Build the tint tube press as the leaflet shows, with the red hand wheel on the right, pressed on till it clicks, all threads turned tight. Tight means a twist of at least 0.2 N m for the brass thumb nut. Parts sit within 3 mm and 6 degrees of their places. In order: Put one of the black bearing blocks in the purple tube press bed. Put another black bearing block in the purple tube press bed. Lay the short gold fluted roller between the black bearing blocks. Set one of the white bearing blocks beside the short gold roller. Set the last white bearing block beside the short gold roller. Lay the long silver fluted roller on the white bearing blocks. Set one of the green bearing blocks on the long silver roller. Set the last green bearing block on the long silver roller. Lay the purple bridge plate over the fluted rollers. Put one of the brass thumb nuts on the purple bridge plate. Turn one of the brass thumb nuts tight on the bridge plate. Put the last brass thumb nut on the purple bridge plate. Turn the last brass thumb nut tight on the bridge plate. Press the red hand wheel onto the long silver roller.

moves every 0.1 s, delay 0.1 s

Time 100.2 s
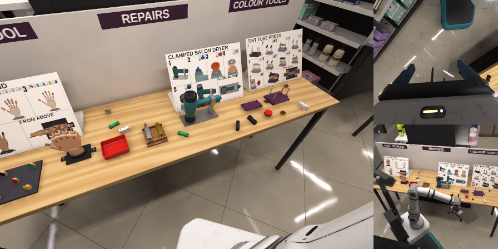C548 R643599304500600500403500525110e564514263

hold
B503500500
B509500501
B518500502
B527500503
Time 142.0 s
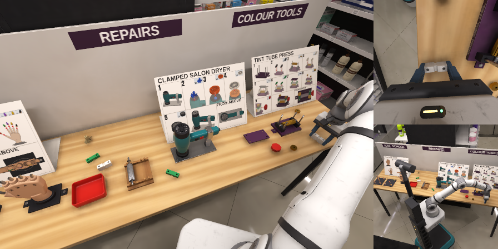C548 R655663379500600500449500586053e602559318

R500499500
R500493500
R500484500
R500469500
R498457501
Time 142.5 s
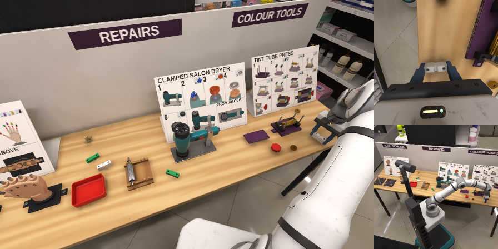C548 R655660379500600500449500586053e601557317

R486454505500502500500
R472460510500503500500
R459473516499505500500
R451485520499506500500
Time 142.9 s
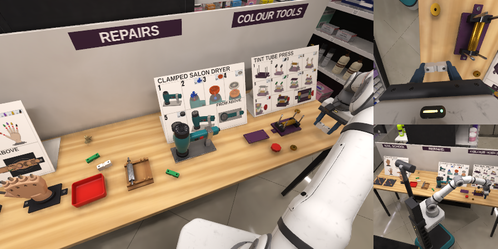C548 R651645380500600500451500587053e595549314

R447492522500507500500
R446493521500507500500
R449493520500506501500
R455496518500505501500
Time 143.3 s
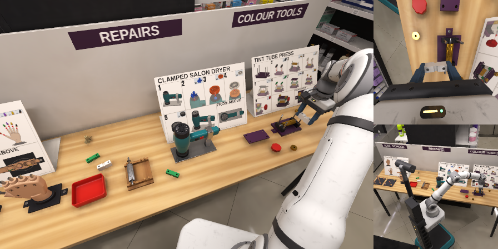C548 R628638389501600500460501592053e584544316

R469502512500504500500
R483508506
R494507502
R499503500501500501500
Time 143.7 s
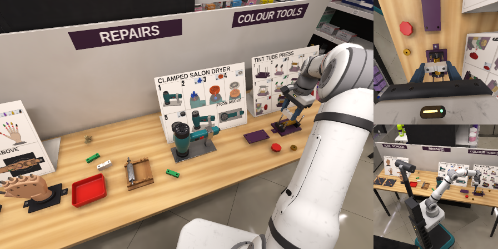C548 R615638394501600499465501594053e577542318

hold
hold
hold
hold
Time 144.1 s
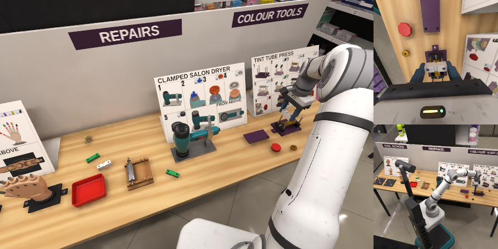C548 R614639394500600500465500594053e577542318

R500500500
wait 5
R500500500500501500500
R500501500
R500504500
R500505499
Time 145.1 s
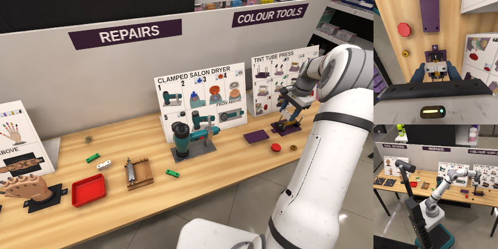C548 R614639395500600500466500594053e577543319

R500505499
R500504500
R500505500
R501505501
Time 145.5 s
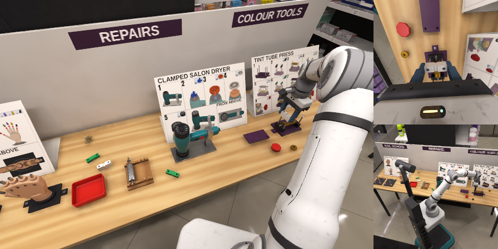C548 R614642394500600500466500594053e578543319

R501504502
R500503501
R499502498
R499502497
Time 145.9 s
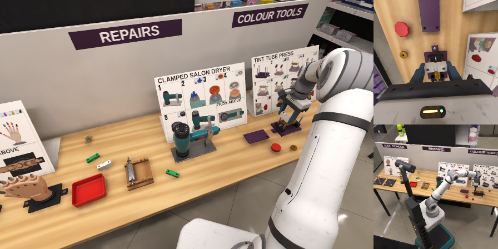C548 R615643395500600500466500594053e578544320

R501502497
R502501499
R500501500
R498501501
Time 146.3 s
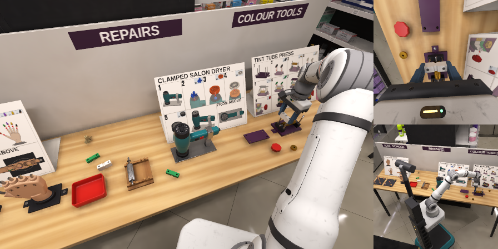C548 R615644394500600501466499594053e578544319

R497501501
R499503500
R500504500
hold
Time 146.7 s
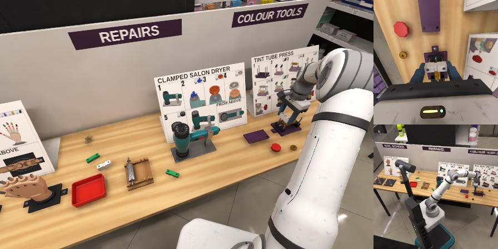C548 R614644395500600500466500594053e578544320

hold
hold
R500504500
R500509499
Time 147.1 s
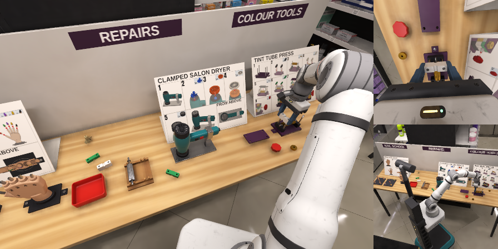C548 R614645395500600500466500594053e578545320

R500516499
R500520500
R500518500
R500512500
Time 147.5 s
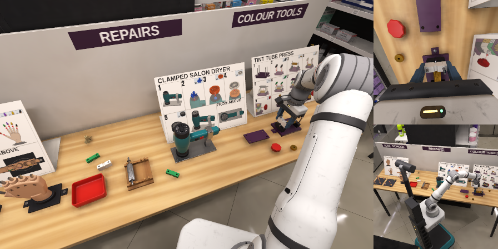C548 R614652394500600500466500594053e579547322

R500506499
hold
R500501500
hold
R500500500
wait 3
R500500500500500500513
hold
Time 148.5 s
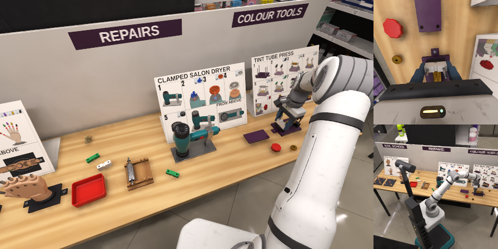C548 R614654394500600500466500594053e580548323

hold
hold
R500499500
R500493500
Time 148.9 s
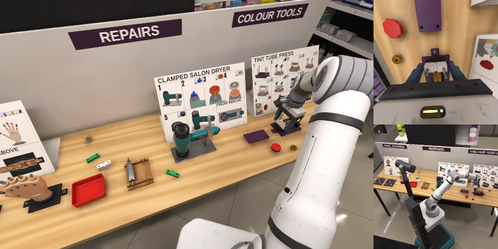C548 R614654394500600500466500594066e580548323

R500484500
R498468499
R495454497
R480458488500495500500
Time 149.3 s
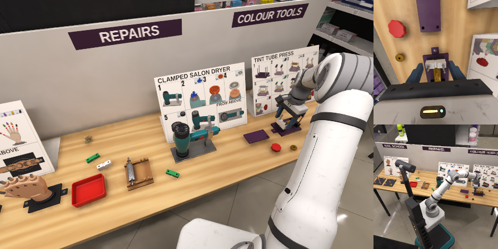C548 R614648394500600500466500594066e579545321

R461475477500489500504
R448491470499485500500
R445498468499485500500
R445501467499485500500
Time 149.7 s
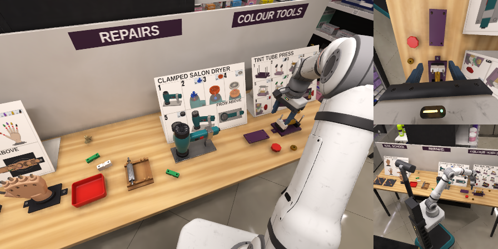C548 R601636387500600500454500589069e570533311

R444502467500484500500
R443502467500484501500
R444502467499485501500
R444502468499485501500
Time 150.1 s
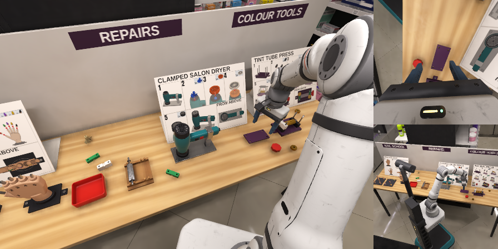C548 R578637373501600500436500576070e558524300

R443502469500485501500
R442502470500485501500
R442501471499484500500
R441502474499484500500
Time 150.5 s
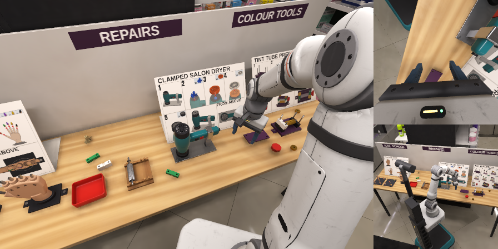C548 R554638360500600500421500561070e549519290

R440502476500484501500
R439502479500484501500
R438502481500484501500
R437503484499484501500
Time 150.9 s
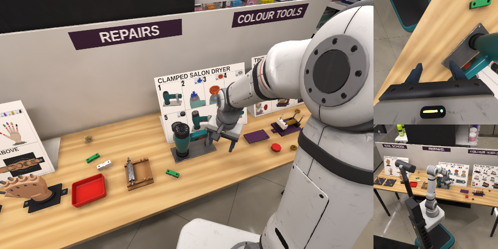C548 R530639350501600500409500541070e541516283

R437503486499484501500
R436503489499485501500
R435502491500485501500
R434502493500484501500
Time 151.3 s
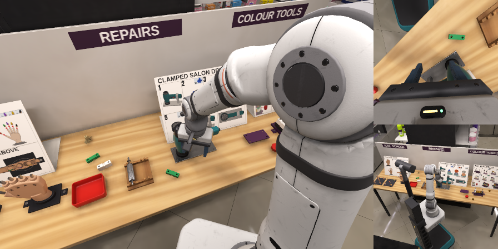C548 R504640343501600500402501520070e532517283

R434503495500484501500
R434503498499484501500
R434503501500484501500
R434503502500484501500
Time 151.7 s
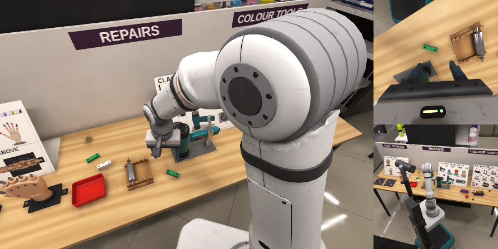C548 R481641341501600500400501500070e520521286

R434503503500485501500
R434503504499485500500
R433503504500485500500
R433503503500485501500
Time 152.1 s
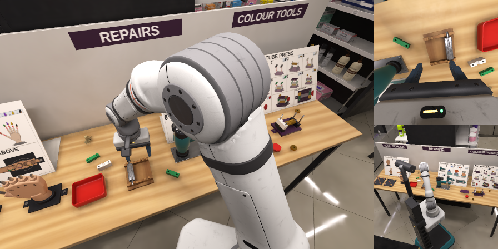C548 R451642341501600500403501475070e506528291

R435503502500485501500
R439508503500485501500
R444514503500486501500
R461519502500491501500
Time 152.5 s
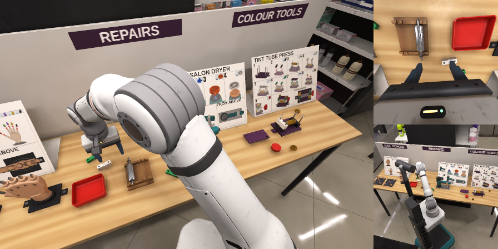C548 R425643342501600500411501455070e490540295

R481520501500496501500
R495514501
hold
hold
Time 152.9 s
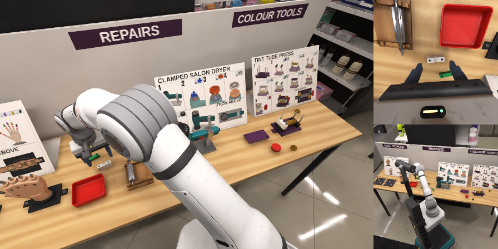C548 R415651342500600499415500447070e482548297

hold
hold
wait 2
R501506499
R501513498
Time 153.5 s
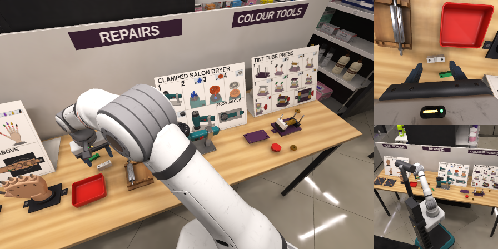C548 R415651343500600500415500448070e482548297

R501521498
R501523499
R501522499
R501517500
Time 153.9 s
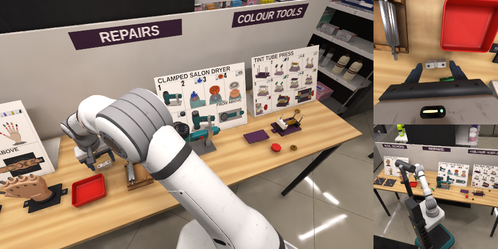C548 R415659342500600500415500448070e480551298

R500509500
R500503500
hold
hold
R500500500501500500472
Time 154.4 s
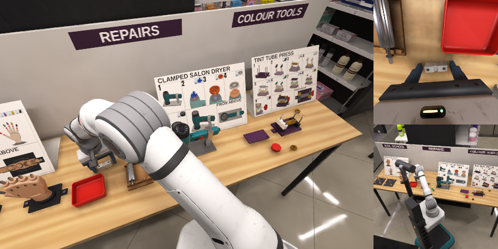C548 R415663342500600500415500448070e479553299

hold
R500500500500500500500
hold
hold
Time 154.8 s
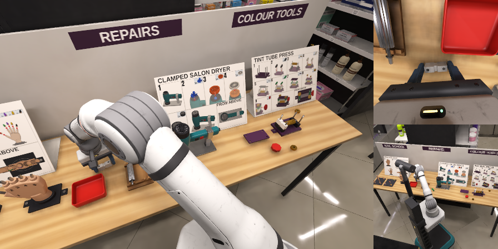C548 R415663342500600500415500448055e479553299

hold
R500495500
R500487500
R500473500
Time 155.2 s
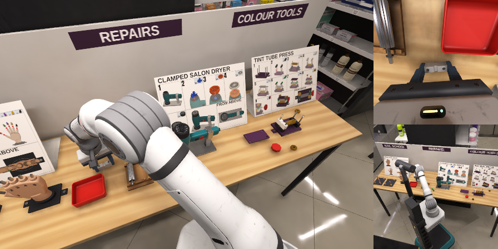C548 R415662342500600500415500448053e479552299

R501457500
R512452500500503500500
R531460499499507500500
R549475499499510499500
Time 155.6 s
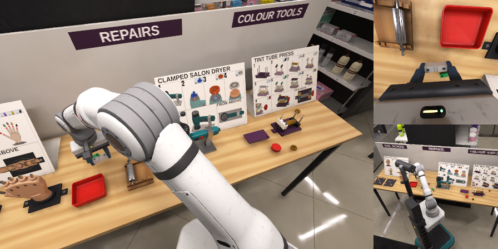C548 R417647342500600500414500449053e484545296

R559487500500512499500
R562495500500514499500
R564498500500514500500
R564498500500514500500
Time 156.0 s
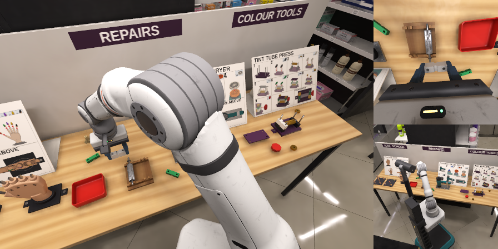C548 R439641342500600500407500464053e499532293

R564498500500513499500
R563498500500513499500
R563498500500514499500
R563498501500514499500
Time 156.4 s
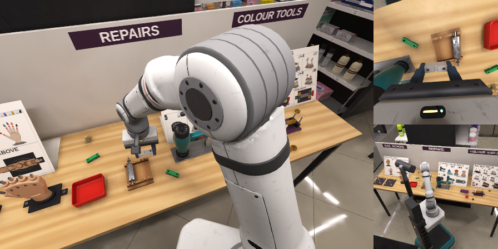C548 R465640342500600500402500482053e514524289

R563498502500514499500
R563498504500514500500
R563498506500514500500
R563498508500514499500
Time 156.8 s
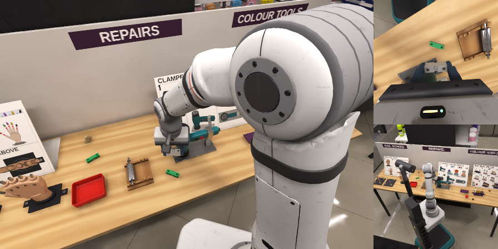C548 R491639343499600500400499502053e527519284

R563498510500514499500
R562498512500514499500
R562498514500514499500
R562498517500514499500
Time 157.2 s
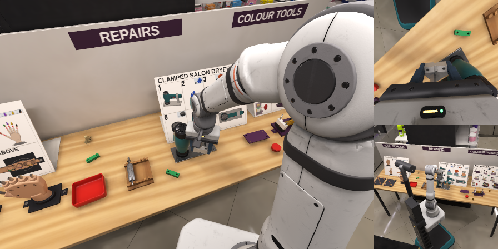C548 R517639347499600500403499523053e537516282

R561498519500514499500
R561498520500514499500
R560499522500514499500
R560499524500514499500
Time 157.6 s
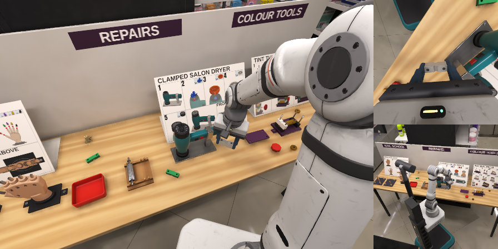C548 R539638353499600500408499539053e545517285

R560499525500514499500
R559498527500513499500
R558498529500513499500
R557499530500513499500
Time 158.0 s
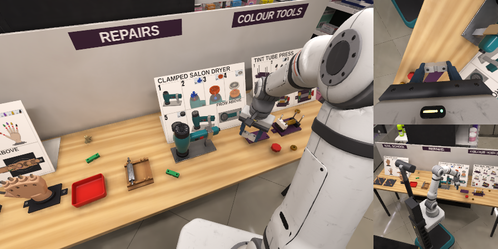C548 R566637363499600500419499559053e553520293

R557499531500514499500
R557499532500514499500
R556499532501513499500
R556499532501513499500
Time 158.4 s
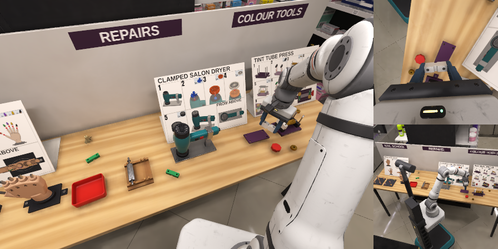C548 R589637376499600499432500573053e564527303

R556499531501514499500
R556499531500514500500
R555499531500513500500
R554499531500513499500
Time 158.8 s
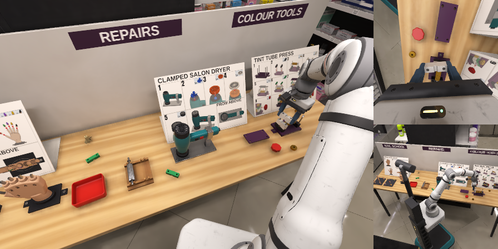C548 R612636388499600500448500585053e575538314

R552499529501513499500
R542503524501510499500
R526508514501506500500
R511509507500503500500
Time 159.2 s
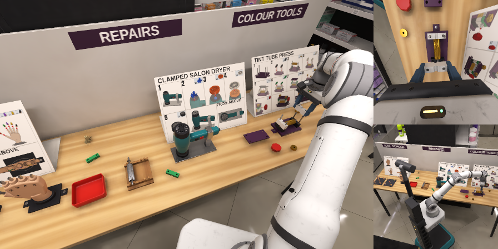C548 R633636400499600500463500593053e587553323

R503505502
hold
hold
hold
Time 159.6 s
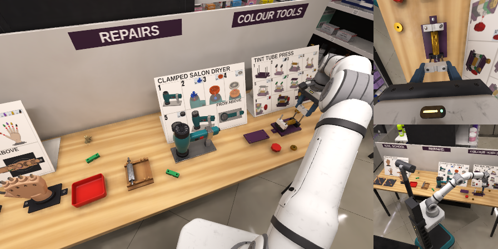C548 R636639402499600500466500594053e589557325

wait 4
R499500501
R499501502
R499502501
R499502500
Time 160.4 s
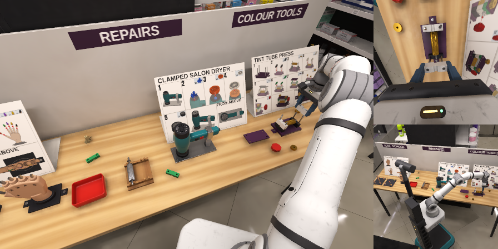C548 R635639402499600500465500594053e589557325

R500503499
R500504500
R500505500
R500504500
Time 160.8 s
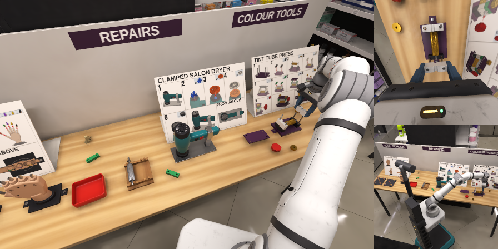C548 R635641402499600500465500594053e589558326

R500504500
R500504500
R500504502
R500504501
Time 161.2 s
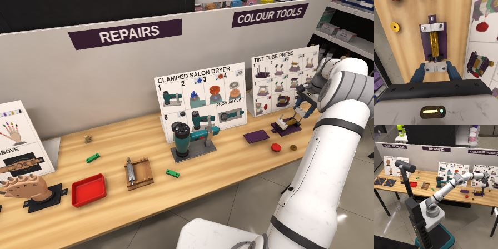C548 R635643402499600500465500594053e590558326

R499502499501500500500
R498501497
R499501497
R502502498
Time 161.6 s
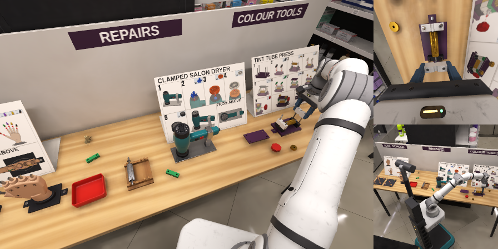C548 R635643402500600501465499594053e589558326

R501502500
R498502501
R497503502
R498504501
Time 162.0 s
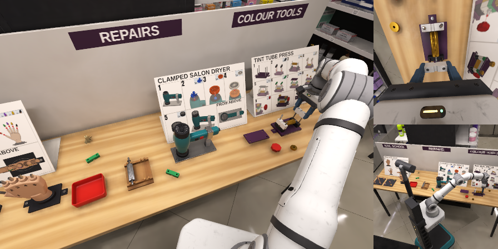C548 R635643402500600500466500594053e590558326

R499506500
R499507500
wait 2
R499506500
R498504500
R497502501
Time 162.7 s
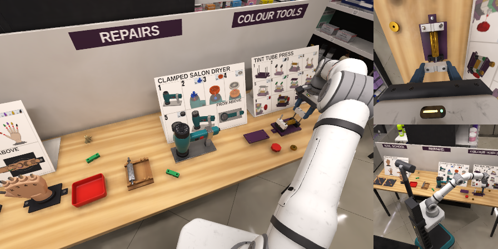C548 R635643403500600500465500594053e590558326

R498501501
R500501500
R502501499
R501502498
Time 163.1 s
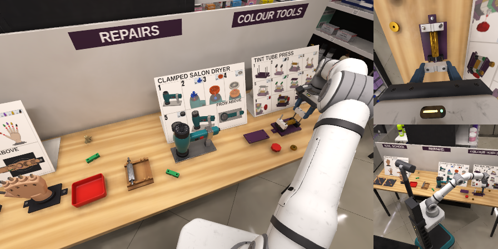C548 R635643402500600500465500594053e590558326

R499502497
R498500499
R499500501
R500500503
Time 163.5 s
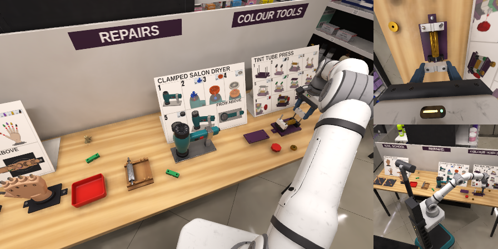C548 R635644402500600501466499594053e589558326

R500502502
R499503500
R499503499
hold
